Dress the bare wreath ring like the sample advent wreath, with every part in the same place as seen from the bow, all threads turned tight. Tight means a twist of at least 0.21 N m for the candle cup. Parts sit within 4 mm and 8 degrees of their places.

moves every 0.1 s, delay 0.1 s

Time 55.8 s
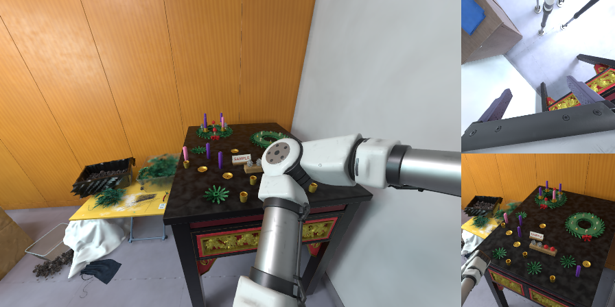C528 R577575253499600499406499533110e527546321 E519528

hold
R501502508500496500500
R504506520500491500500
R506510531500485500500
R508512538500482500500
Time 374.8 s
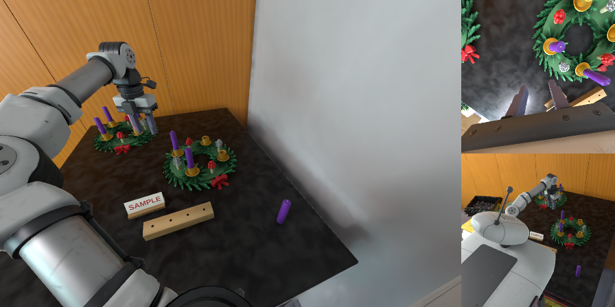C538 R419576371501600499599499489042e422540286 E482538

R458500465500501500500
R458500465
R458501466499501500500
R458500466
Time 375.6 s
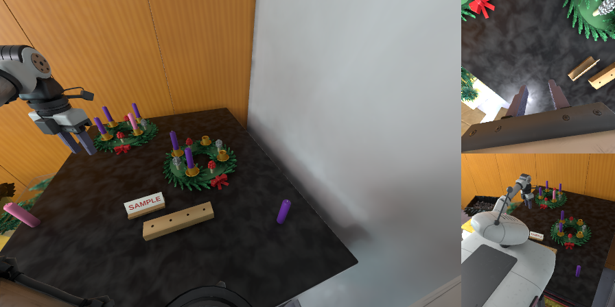C538 R385576342501600499599499486042e411542261 E482538

R458500466
R458500466500501501500
R458500465500501501500
R459502465
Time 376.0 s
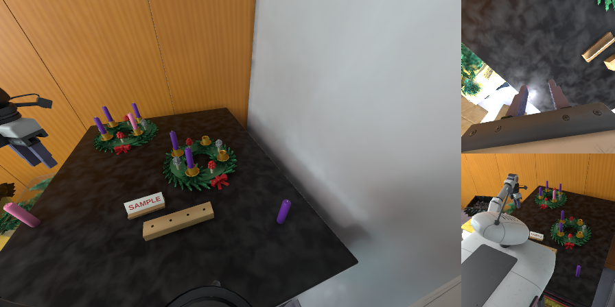C538 R367576328500600499599499485042e409544254 E482538

R459506467500501500500
R463516470
R469525474500501500500
R480529483
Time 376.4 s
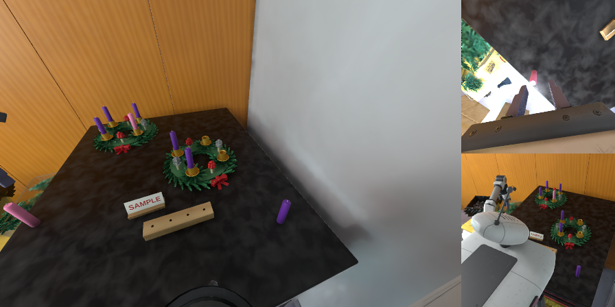C538 R351580315501600500599499484042e408547250 E482538

R491526493
R498516499
R500506500
hold
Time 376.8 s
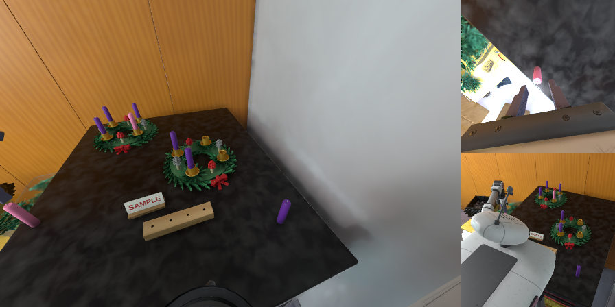C538 R347589312501600500599499483042e405552247 E482538

hold
R499508501
R499518501
R499525500
R499526500
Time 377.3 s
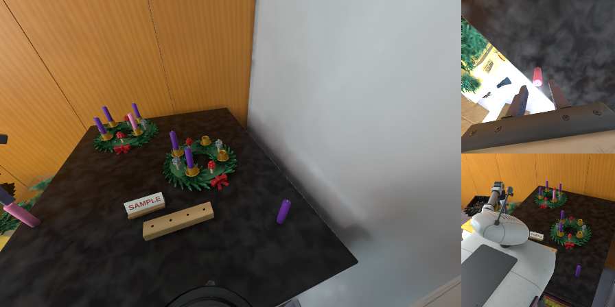C538 R347594312501600499599499483042e404555245 E482538

R499524500
R500520500
R500512500
hold
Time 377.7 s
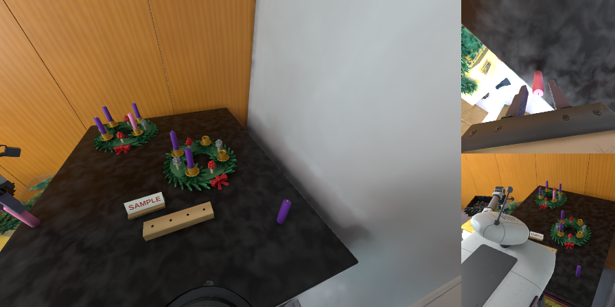C538 R347602312501600500599499483042e403558243 E482538

hold
R500499500500500500476
hold
hold
hold
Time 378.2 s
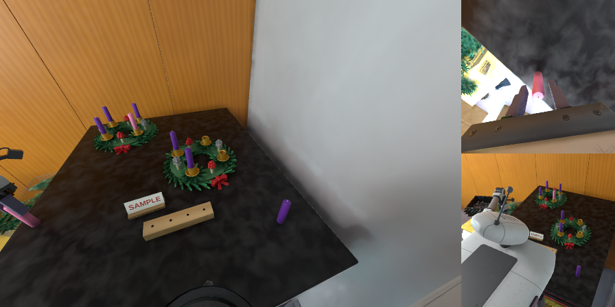C538 R347604312501600500599499483036e403558243 E482538

hold
hold
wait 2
R500486500
R500470500
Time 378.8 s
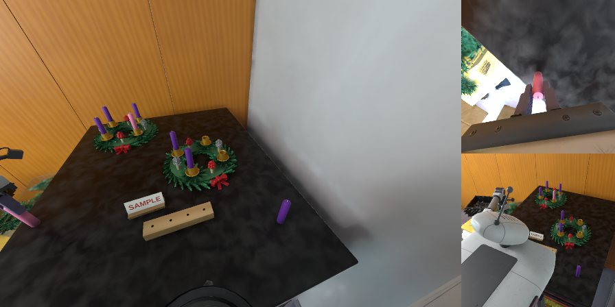C538 R347603312501600499599499483021e403558243 E482538

R501454501
R503447504
R508447514
R515454525500498500500
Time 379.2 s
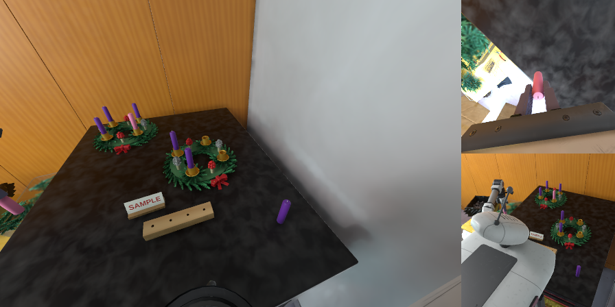C538 R348584313501600500599499483021e406551248 E482538

R523469537500496500500
R527483544500495500500
R529494549500495500500
R531499550500495500500
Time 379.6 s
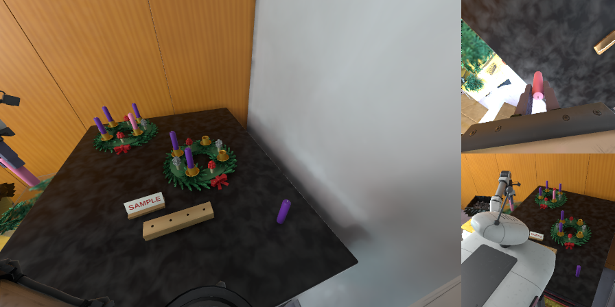C538 R359573331501600500599499490021e411544265 E482538

R534501548500495500500
R537500545500495500500
R541500541500495500500
R544500538500495500500
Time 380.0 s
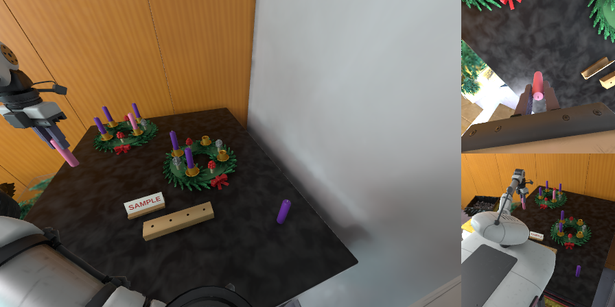C538 R374573350501600499600499497021e415544276 E482538

R548500533500495500500
R551499528501494500500
R554499522501494500500e505491503
R555499518500495499500e507490502
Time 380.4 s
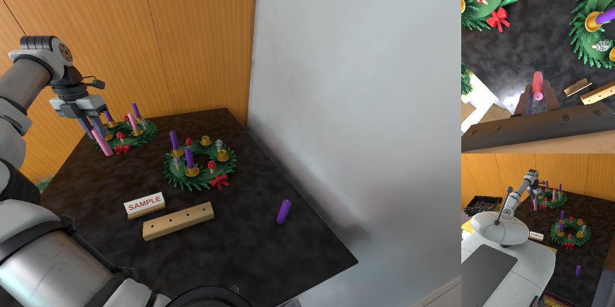C538 R395573362500600499600500505021e418542279 E482538

R557499515500495499500e506491503
R557500512500495499500e506493503
R557500511500494500500
R557500511500494500500e506499510
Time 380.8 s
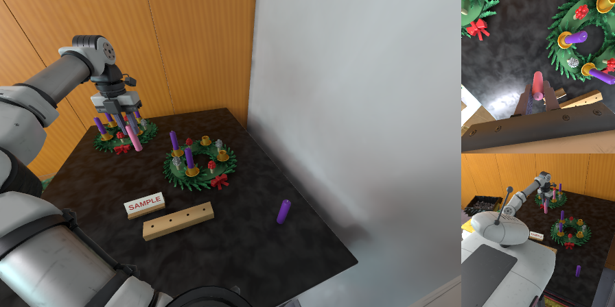C538 R415573367501600499599500511021e420539280 E482538

R558499511500495499500e505503514
R557499510500495499500e508501516
R557500510500494499500
R558499511500494500500e513501521
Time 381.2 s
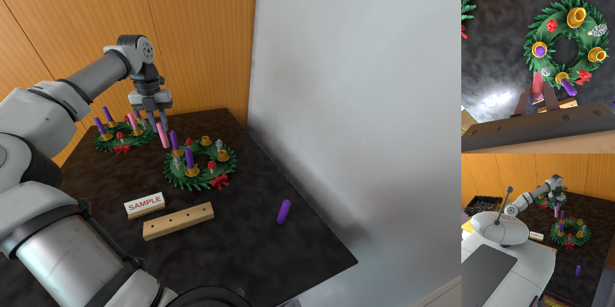C538 R442572372501600499598499520021e424538287 E482538

R558499511500495500500e514505525
R557500511500495500500e517503525
R557501511500495499500
R557501511500495499500
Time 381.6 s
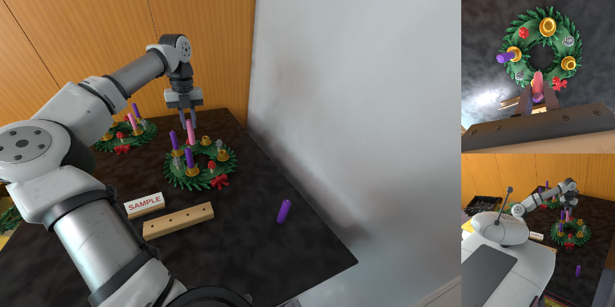C538 R466572376501600499596500528021e431539297 E482538

R555507510500494500500
R550515509500494500500e518507523
R535522507e508518520
R519525504e500519513
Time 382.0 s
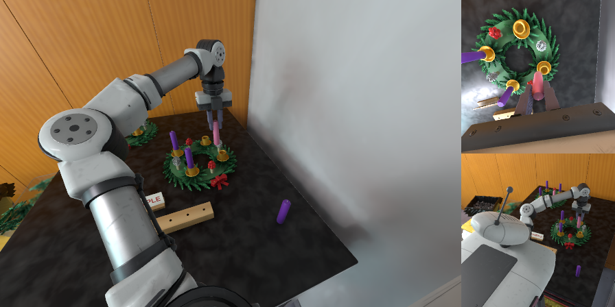C538 R486578380500600499594500534021e438541306 E482538

R507517502
R502506500
hold
hold
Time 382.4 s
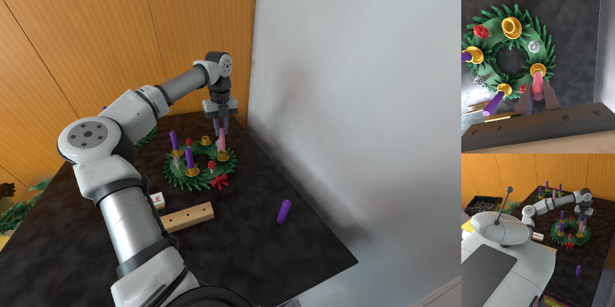C538 R488582380501600499594500535021e438544308 E482538

R500505499
R500510497
R500512498
R499510499500499501500
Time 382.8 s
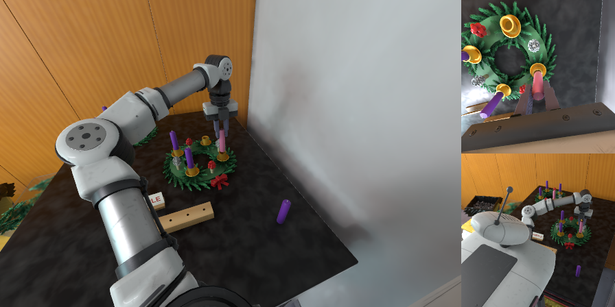C538 R488585379501600499594499534021e437545307 E482538

R500510500
R500510500500500500500
R500510500
R499509500
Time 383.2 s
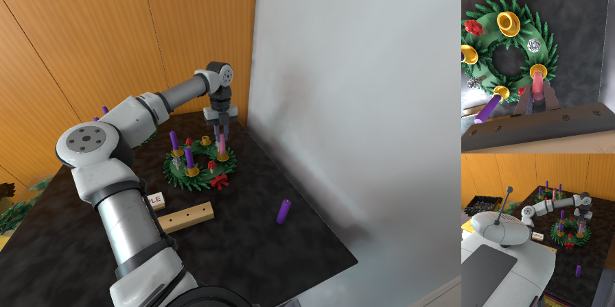C538 R488589379500600499594500535021e436546307 E482538

R500505500
hold
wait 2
R500500500500500500510
hold
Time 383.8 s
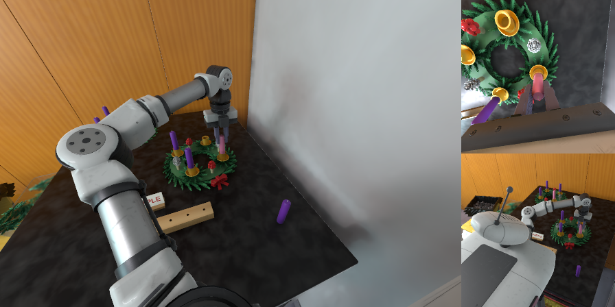C538 R488591379500600499594500535021e436547307 E482538

hold
hold
hold
hold
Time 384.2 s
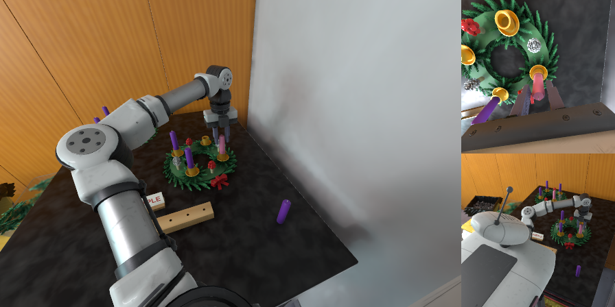C538 R488591379500600499594500535031e435547307 E482538

hold
hold
hold
R501488499
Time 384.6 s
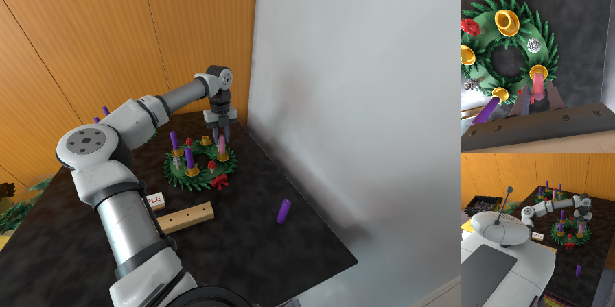C538 R488591379501600499594500535031e436547307 E482538

R503478496500501500510
R511477485500505500500
R519486473500510500500
R527494463500512500500
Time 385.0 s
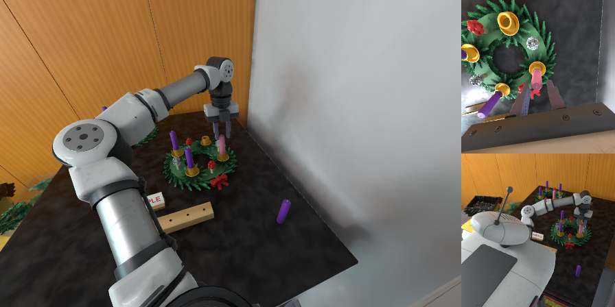C538 R489584377501600499595500532040e436544306 E482538

R530499458500511500500
R532502456500511500500
R532502455500512500500
R532502455499513500500
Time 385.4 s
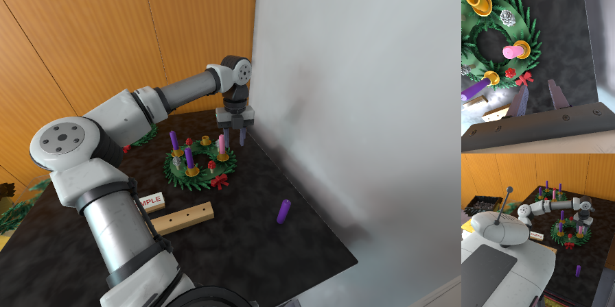C538 R503583358500600500599500514041e434541302 E482538

R532502456499513500500e502508507
R533503456499513500500e504516515
R532503456499512500500e507511514
R532502456500512499500
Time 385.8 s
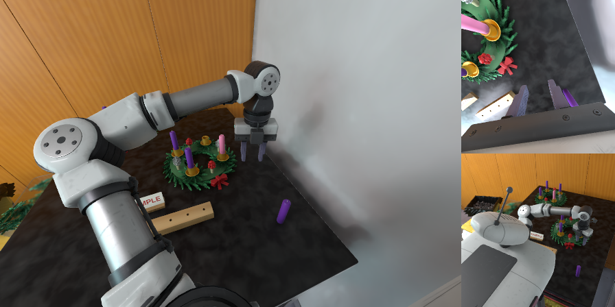C538 R514583342500600500600500498041e435543304 E482538

R532502456500512499500
R532504456499511500500
R530506459499510500500e520502517
R524509468499509500500e518514522
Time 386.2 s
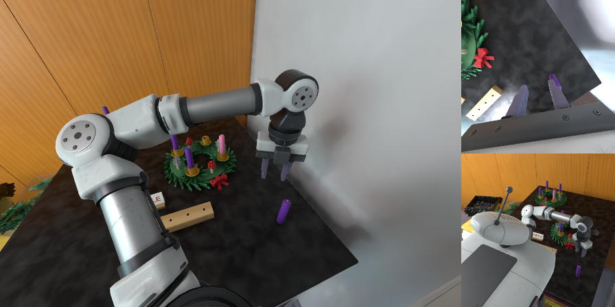C538 R529585322500600500598500480041e442542310 E482538

R516512479500508499500e513515518
R508509490500505499500
hold
hold
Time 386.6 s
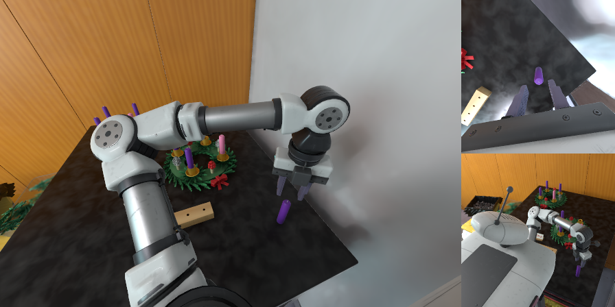C538 R535589314500600500596500471041e446546314 E482538

hold
hold
hold
R500509500
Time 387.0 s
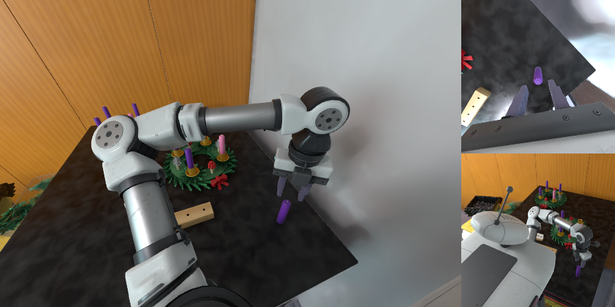C538 R535589314501600499595499470041e446546314 E482538

R500518501500500501500
R500525501
R500526500
R500525500
